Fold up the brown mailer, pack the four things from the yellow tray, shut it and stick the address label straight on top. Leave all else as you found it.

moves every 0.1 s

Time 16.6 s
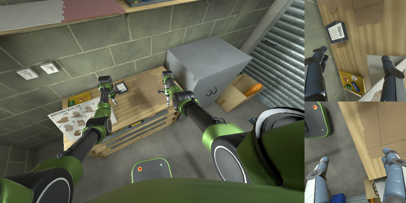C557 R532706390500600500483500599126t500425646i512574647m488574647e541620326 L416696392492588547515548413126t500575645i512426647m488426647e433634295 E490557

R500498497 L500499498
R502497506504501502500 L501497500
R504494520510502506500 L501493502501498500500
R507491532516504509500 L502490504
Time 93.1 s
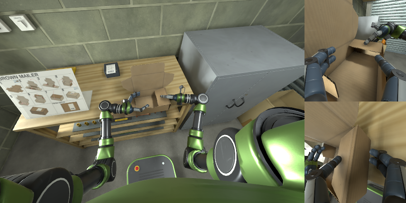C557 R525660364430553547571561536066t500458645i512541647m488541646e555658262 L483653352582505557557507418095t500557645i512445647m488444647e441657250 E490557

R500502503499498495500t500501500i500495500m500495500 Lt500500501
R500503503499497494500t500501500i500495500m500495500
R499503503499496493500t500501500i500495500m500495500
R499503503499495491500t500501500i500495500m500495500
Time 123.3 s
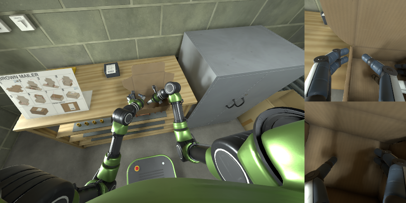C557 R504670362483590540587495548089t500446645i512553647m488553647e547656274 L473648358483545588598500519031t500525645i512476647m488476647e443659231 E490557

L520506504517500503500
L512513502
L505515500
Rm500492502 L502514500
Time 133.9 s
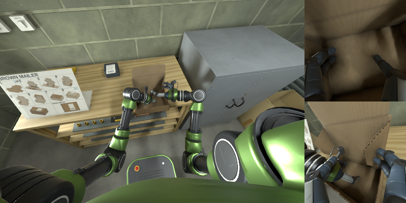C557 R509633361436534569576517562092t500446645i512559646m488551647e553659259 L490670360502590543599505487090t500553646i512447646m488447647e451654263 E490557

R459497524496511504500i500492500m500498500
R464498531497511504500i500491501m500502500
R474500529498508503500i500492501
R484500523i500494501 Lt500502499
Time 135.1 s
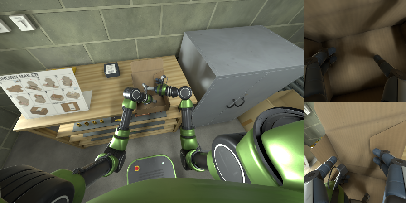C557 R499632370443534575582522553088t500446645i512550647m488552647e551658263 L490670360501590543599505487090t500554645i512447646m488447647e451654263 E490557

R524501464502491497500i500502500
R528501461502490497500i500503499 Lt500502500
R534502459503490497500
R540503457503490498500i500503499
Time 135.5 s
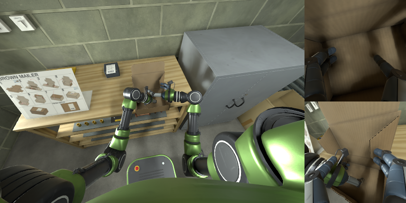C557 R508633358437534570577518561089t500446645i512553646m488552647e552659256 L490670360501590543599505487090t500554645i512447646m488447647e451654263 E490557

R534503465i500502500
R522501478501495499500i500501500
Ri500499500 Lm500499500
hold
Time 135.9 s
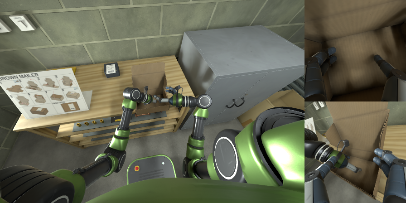C557 R515633351434533567574516565090t500446645i512554646m488552647e552659251 L490670360501590543599505487090t500554645i512447646m488447646e451654263 E490557

hold
hold
hold
R510503485497500499500t500505500i500494500m500496499 L505489499499498500500t500496500i500505500m500505501
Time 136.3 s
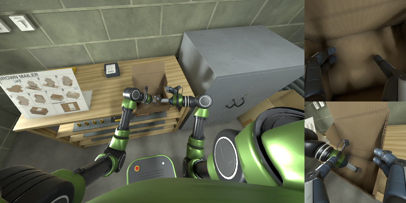C557 R515633351433534567574516566089t500446645i512553646m488552647e552659251 L490670360502590543599504487090t500554645i512447646m488447646e451654263 E490557

R520507471493500498500t500512500i500487500m500489499 L511467498499495501500t500490501i500509501m500509501
R527510465488502495500t500512500i500487500m500489500 L516445494501492504500t500478499i500517500m500518500
R527511468486504493500t500512500i500487500m500488500 L515432486503491506500t500473497i500521499m500522499
R523513480485508490500t500512500i500488500m500488500 L507434475506489510500t500505500i500496500m500496500
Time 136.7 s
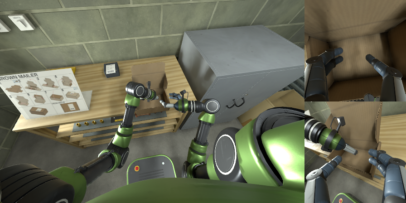C557 R523636341437545564576520562061t500461646i512538646m488539647e550658245 L494655357494590544599509495048t500531644i512465646m488466646e455652266 E490557

R515511491489508491500t500512500i500488500m500488500 L500450475506490509500i500489500
R508507498493506494500t500511500i500490500m500488500 L496471482505493507500
R502503499t500507499i500495500m500495500
Rt500502500 L498496497
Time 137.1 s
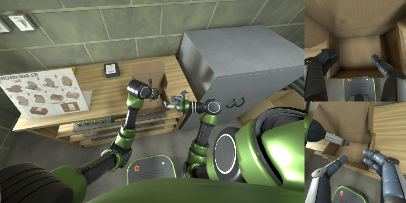C557 R526639340444554563581520555038t500472645i512527646m488528647e550658245 L494645352485587547599516503079t500548646i512452646m488453647e458651267 E490557

Rt500505499i500496500m500496500
R500500499t500514496i500489497m500489497
R500499499t500502500i500499500m500498500 L499499498
R501500499499501499500t500496502 L498494494501499501500
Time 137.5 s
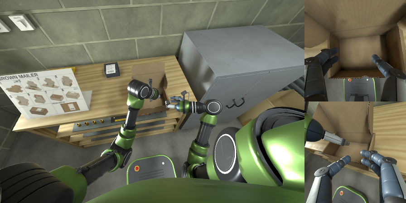C557 R526639340444554563581520555026t500479644i512522645m488523646e550658244 L493645352484587547599517503079t500548646i512452646m488452647e459651267 E490557

R501501500498503497500t500493502 L495488489502497503500
R502505506496507494500t500496501 L482482482505494507500
R502509513494511491500 L465480477508491511500
R501512519493514489500 L448483475510489514500
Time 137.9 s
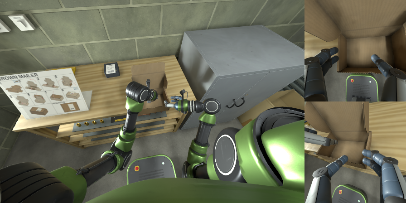C557 R527641342453560565586517548035t500474646i512525646m488525646e550658245 L487639347475582551597524510079t500549646i512452646m488452647e458652265 E490557

R500513524492515488500 L438488477510489516500
R499512527492516487500 L432494480509489517500
R498512530492516487500 L429498482507489517500
R497511531493517487500 L428501484505489517500
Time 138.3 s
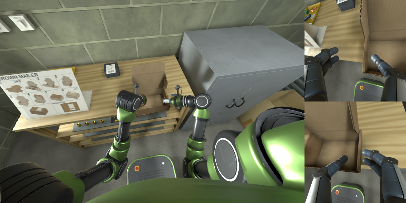C557 R528646351473571565595508531035t500473646i512525646m488525646e552659251 L466637341455571554589538524079t500549646i512452646m488452647e453655256 E490557

R496511531493517488500 L428503484504489518500
R497507523495512491500 L429503484502489519500
R498505513 L429503483500490521500
R499513504499503498500 L430503482497490522500
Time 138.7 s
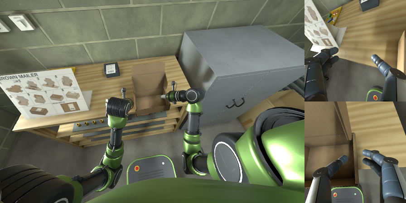C557 R527648358488577563598500519035t500473646i512525646m488525646e552658258 L443638336436559550577554534079t500549646i512452646m488452647e448658247 E490557

R500525500 L432503480495490522500
R500536499 L434503479493491522500
R500540499 L438503479492491521500
R500531499 L454502484493494516500
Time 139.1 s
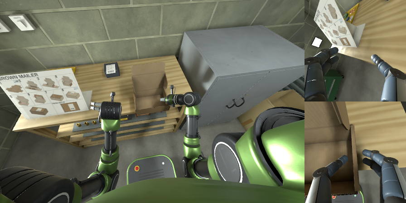C557 R527659359489577563598500518035t500473646i512525646m488525646e552659253 L422639330420546539559572536079t500549646i512452646m488452647e445658240 E490557

L473502490
hold
hold
hold
R500500499
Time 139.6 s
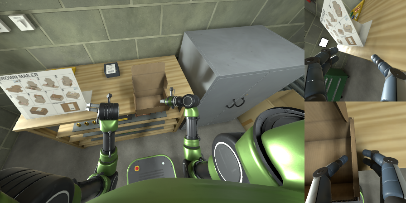C557 R527662359489577563598500518035t500473646i512525646m488525646e552659250 L418639329417542536554577535079t500549646i512452646m488452647e444659238 E490557

hold
hold
L499499499
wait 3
Rt500504500i500497500m500497500 L481501491496498506500
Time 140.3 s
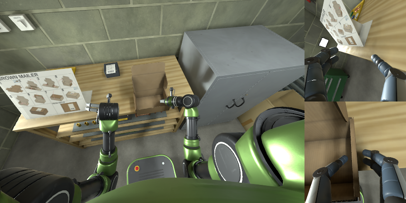C557 R527662359489577563598500518035t500474646i512525646m488525646e552659250 L417639329417542536554577535079t500549646i512452646m488452647e444659238 E490557

Rt500505500i500496500m500495500 L461501484492496512500
Rt500505500i500496500 L443503476488494516500
Rt500505500i500496500m500495500 L436502472487494517500
Rt500505500i500496500m500495500 L435502469486495515500
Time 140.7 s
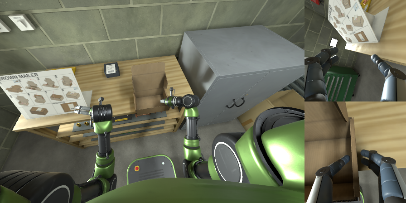C557 R527662359489577563598500518023t500480646i512521646m488520646e552659250 L401639322409532527539588528079t500549646i512452646m488452647e444659234 E490557

Rt500505500i500496500m500495500 L435502467485497513500
Rt500505500i500496500m500495500 L435502466485498511500
Rt500505500i500496500m500495500 L435502464486499508500
Rt500505500i500496500m500495500 L435502463487500505500
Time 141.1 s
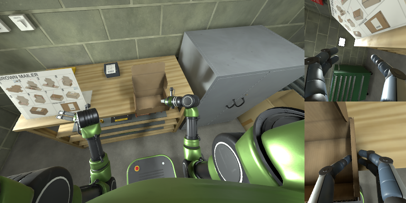C557 R527662359489577563598500518012t500486646i512516646m488514647e552659250 L380640311405525521528595514079t500549646i512452646m488452647e445659229 E490557

R499499501t500505500i500496500m500495500 L436501461487501503500
R491499508t500501500i500496500m500495500 L437501460488503501500
R481499517i500496501m500499500 L438501459488503500500
R472500525i500496500m500500499 L438501458488504499500
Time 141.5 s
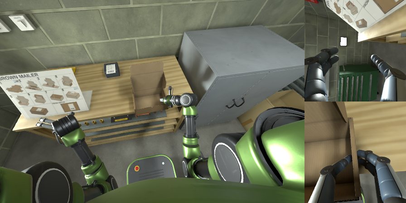C557 R524662362489577563598500518008t500487646i512512647m488512647e552659252 L360641299406527520527596500079t500549646i512452646m488452647e447658229 E490557

R466499530i500495500 L438501458488504498500
R464500531t500507497i500496498m500494498 L439501456488505497500
R464499532t500518491i500488494m500485494 L439500456488505496500
R464499532t500527485i500481490m500477490 L440500454488505496500
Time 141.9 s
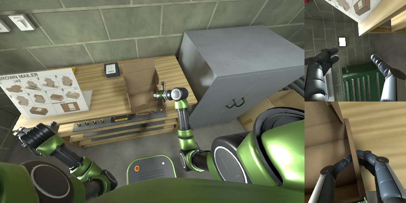C557 R513662372489577563598499518004t500489645i512509646m488511646e551658262 L341641286408533521530594486079t500549646i512452646m488452647e443659234 E490557

R465499532t500528483i500479489m500475488 L441500454488506497500
R466499530 L442500453488506497500
R469498527 L442500453488506498500
R475498522t500527484 L442500452488506498500
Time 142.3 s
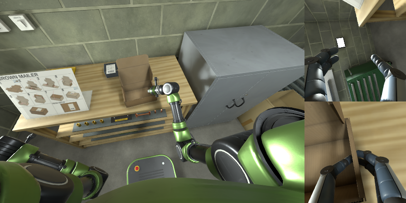C557 R503662381489577563598499518003t500490644i512509646m488511646e547656273 L322642272411538523531591471079t500549646i512452646m488452647e432658239 E490557

R481498517 L446500454488506498500
R489499510 L461500466491504499500
L479499480
R499499501
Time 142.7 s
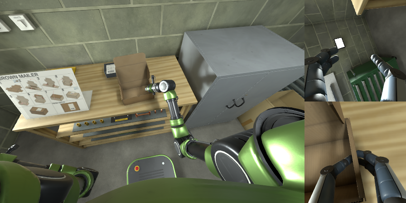C557 R499662385489577563598499518003t500490644i512509646m488511646e546655278 L310642262412542524531587462079t500549646i512452646m488452647e421656239 E490557

L499498497
hold
hold
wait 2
L502499500
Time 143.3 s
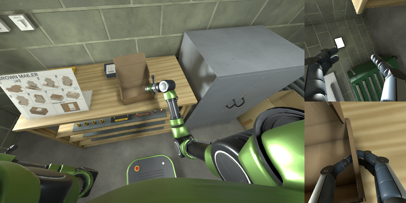C557 R499662385489577563598499518003t500490644i512509646m488511646e545655278 L310642261412542523531587462079t500549646i512452646m488452647e420655239 E490557

R502499499
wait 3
Rt500521489i500484492m500481491
Rt500507497i500494498m500493498
Rt500499500i500501500m500501500
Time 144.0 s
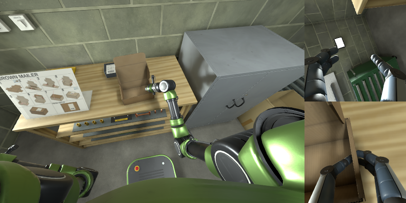C557 R499662385489577563598499518004t500489645i512509646m488511646e545655278 L310642262412542523531587462079t500549646i512452646m488452647e421655239 E490557

Rt500498500i500502500m500502500
R501499499t500498500i500503500m500503500
Rt500497500i500504500m500504500
Rt500488500i500512500m500511500
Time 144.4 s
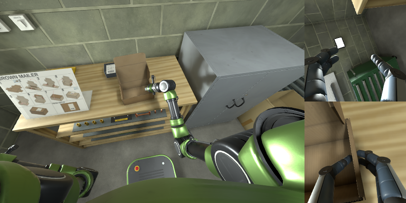C557 R499662385489577563598500518011t500486645i512513646m488514647e545655278 L310642262412542523531587462079t500549646i512452646m488452647e421655239 E490557

R501499499t500489500
Rm500507500
hold
hold
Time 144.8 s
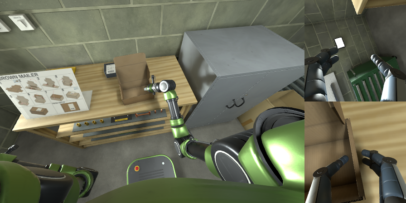C557 R499662385489577563598500518032t500475645i512524646m488524647e545655278 L310642262412542523531587462079t500549646i512452646m488452647e421655239 E490557

hold
R501497499
R501483496
R502467491
R503455484
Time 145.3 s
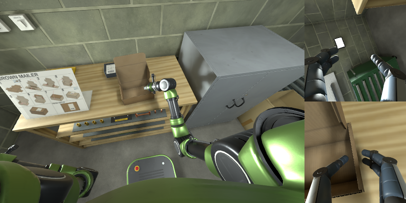C557 R499656384489577563598500518032t500475645i512524646m488524647e545655278 L310642262412542523531587462079t500549646i512452646m488452647e421655239 E490557

R505452478
R508454471
R511458466500501500500
R515463461
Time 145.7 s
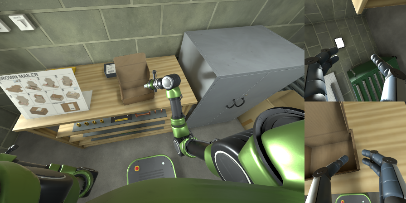C557 R501642375489576564598500518032t500475645i512524646m488524647e545654279 L310642262412542523531587462079t500549646i512452646m488452647e421655239 E490557

R518468458
R521472456
R521476457
R516483468
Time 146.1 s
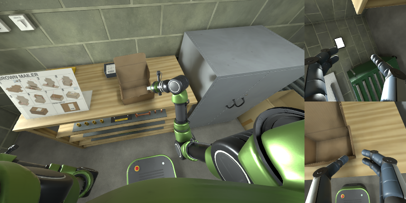C557 R507633362489576564599500517032t500475645i512524646m488524647e546656275 L310642262412542523531587462079t500549646i512452646m488452647e421656239 E490557

R510491481
hold
hold
hold
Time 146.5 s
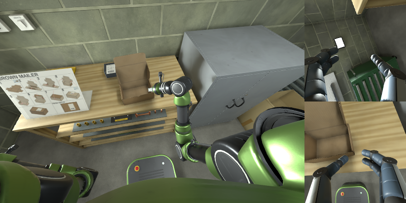C557 R508632359489577563599500517032t500475645i512524646m488524647e547656274 L310642262412542523531587462079t500549646i512452646m488452647e421655239 E490557

hold
R501498499 L501497499
R501495499e500496500 L501494499e500495500
R501490499e500490500 L501489499e500490500
R501483499e500483499 L501483499e500483500
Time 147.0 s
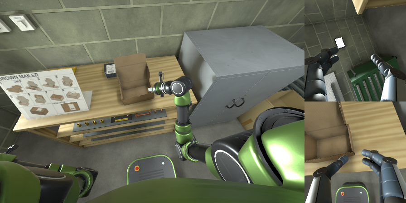C557 R508632359489577563599500517032t500475645i512524646m488524647e547656274 L310642262412542523531587462079t500549646i512452646m488452647e420655239 E490557

R501477499e500477500 L501477499e500477500
R501471499e500473502 L502470499e499473500
R501466500e499470505 L502465499e497471501
R501466500e499470505 L501464500e496470501
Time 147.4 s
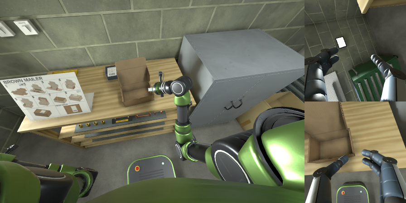C557 R508631359489577563599500517032t500475645i512524646m488524647e547656275 L310641262412542523531587462079t500549646i512452646m488452647e420655240 E490557

R501468499e499470503 L501467500e497470501
R502470499e500471501 L501469500e499471500
R502470499e500471500 L501470499e500471500
R502470499e500471500 L501469499e500471500
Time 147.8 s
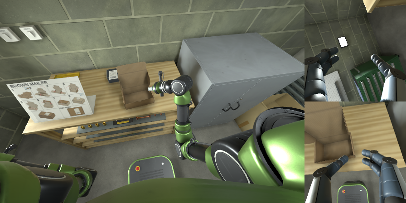C557 R508630359489577563599500517032t500475645i512524646m488524647e546656276 L310640262412542523531587462079t500549646i512452646m488452647e419655240 E490557

R501470499e500471501 L501469499e499471500
R501471499e500471500 L501470499e500471500
R501470499e500471500 L501470499e500471500
R501471499e500471499 L501471499e501471500
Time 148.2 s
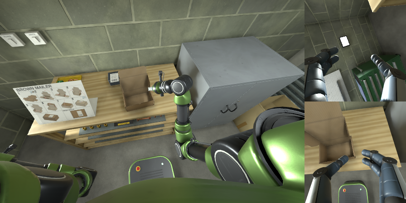C557 R508630359489577563599500517032t500475645i512524646m488524647e546656276 L310640262412542523531587462079t500549646i512452646m488452647e419655240 E490557

R501471499e500471500 L501471499e500471500
R501472499e501472499 L501472499e501472500
R501472499e500472500 L501471499e500472500
R501472499e500472500 L501471499e500472500
